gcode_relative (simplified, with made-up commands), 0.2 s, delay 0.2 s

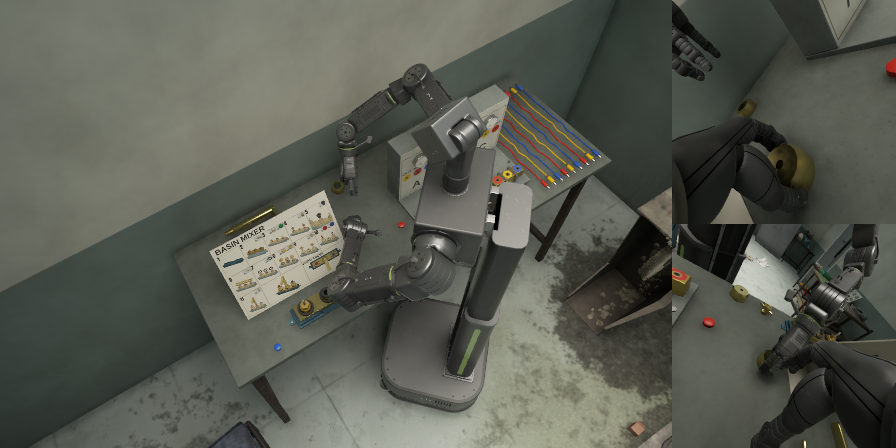R 404 -276 140, 0 0 -100, -27 96 0, 81, tips 12 -7 104, 20 86 105, 5 86 105, -9 34 55, -18 33 50. L 364 -145 17, 0 1 -100, -37 93 0, 46, tips 13 -11 105, 20 -70 105, 5 -70 105, -8 -34 54, -18 -33 48. Base. Camera 57 791 1692, 20 -49 -85, -96 -26 -8

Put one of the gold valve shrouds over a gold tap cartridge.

T1 G91 G1 X0.2 Y-0.4 Z-0.2 A0.0 B0.0 C0.0 S80.3
T2 G91 G1 X-4.4 Y12.4 Z20.1 A-0.1 B-0.2 C-0.5 S30.7
T2 M100 (thumb) -0.1 -1.1 -0.4
T2 M100 (ring) 0.0 0.0 -1.1
T2 M100 (little) 0.9 0.0 -1.2
